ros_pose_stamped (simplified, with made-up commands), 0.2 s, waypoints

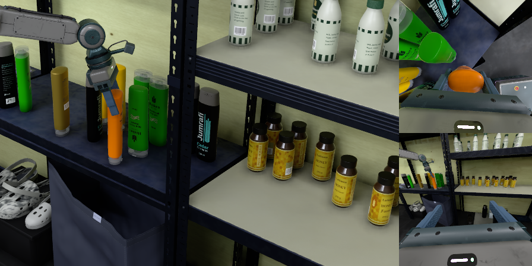R 410 -341 208, 53 84 -7, 85 -53 5, 110. L 487 553 183, 31 -6 -95, -20 -98 0, 63. Camera 433 -1101 945, 15 88 -45, 99 -15 5
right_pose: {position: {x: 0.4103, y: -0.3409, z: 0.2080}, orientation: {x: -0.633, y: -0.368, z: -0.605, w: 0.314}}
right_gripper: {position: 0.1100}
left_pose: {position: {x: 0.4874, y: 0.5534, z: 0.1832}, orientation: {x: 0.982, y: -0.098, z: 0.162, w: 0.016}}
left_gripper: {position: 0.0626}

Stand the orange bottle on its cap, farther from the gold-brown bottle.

right_pose: {position: {x: 0.4100, y: -0.3413, z: 0.2078}, orientation: {x: -0.632, y: -0.368, z: -0.605, w: 0.314}}
left_pose: {position: {x: 0.4868, y: 0.5534, z: 0.1988}, orientation: {x: 0.982, y: -0.099, z: 0.163, w: 0.013}}
left_gripper: {position: 0.0564}
